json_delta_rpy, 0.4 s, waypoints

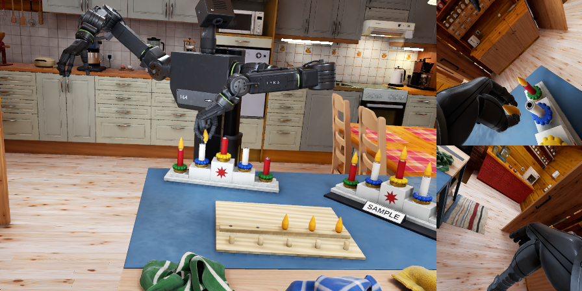R 493 -282 336, 0 0 -100, 100 0 0, 81, tips 13 -10 103, 18 89 104, 3 90 105, -11 90 102, -24 88 86. L 402 181 170, 0 1 -100, -52 86 1, 10, tips 13 -26 104, 20 -48 106, 5 -49 105, -8 -36 47, -18 -35 42. Base. Camera 1519 724 480, -88 -39 -26, -42 91 7

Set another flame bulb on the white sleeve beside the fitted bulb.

{"right": {"position": {"x": 0.1, "y": 0.1, "z": 0.0}, "rotation": {"roll": 0.0, "pitch": -0.1, "yaw": 0.0}}, "left": {"position": {"x": -18.3, "y": -19.2, "z": 0.2}, "rotation": {"roll": -0.4, "pitch": 0.3, "yaw": -3.5}, "grip": 0.00, "thumb": {"thumb_x": 1.0, "thumb_y": -12.0, "thumb_z": -4.3}, "index": {"index_x": -1.6, "index_y": 7.1, "index_z": -2.4}, "middle": {"middle_x": 0.2, "middle_y": 6.3, "middle_z": -3.2}, "ring": {"ring_x": -0.1, "ring_y": -0.2, "ring_z": -0.2}, "little": {"little_x": 0.3, "little_y": 0.0, "little_z": 0.0}}}
